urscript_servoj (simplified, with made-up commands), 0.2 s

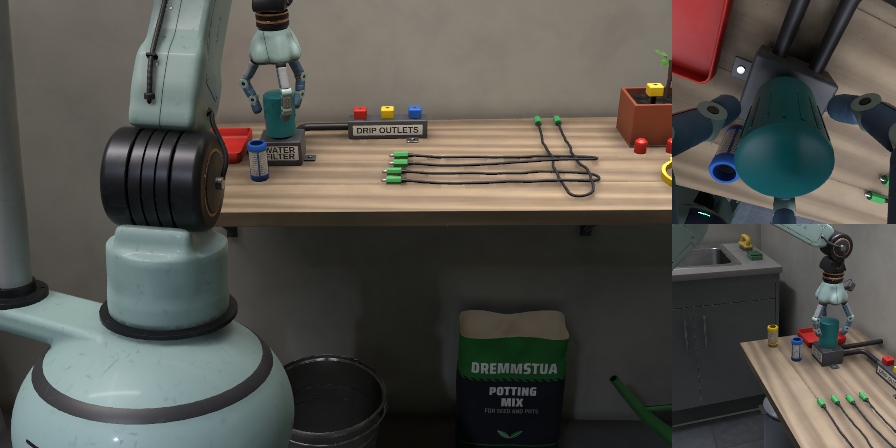R joints -18 28 80 -3 62 96, 520 166 107, 0 0 -100, 23 -97 0, 69, tips 0 -42 147, 37 21 147, -36 21 147. Torso joints 192. Camera -715 -557 582, 80 40 -45, 43 -90 -4
servoj([-0.3055, 0.4874, 1.3997, -0.0591, 1.0819, 1.6678])
rq_move(132)
set_thumb([0.000, -0.042, 0.147])
set_index([0.037, 0.021, 0.147])
set_middle([-0.036, 0.021, 0.147])
set_torso([0.192])

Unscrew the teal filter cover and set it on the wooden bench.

servoj([-0.3051, 0.4863, 1.4016, -0.0579, 1.0794, 2.1360])
set_thumb([0.000, -0.043, 0.147])
set_index([0.036, 0.021, 0.147])
set_middle([-0.037, 0.022, 0.147])
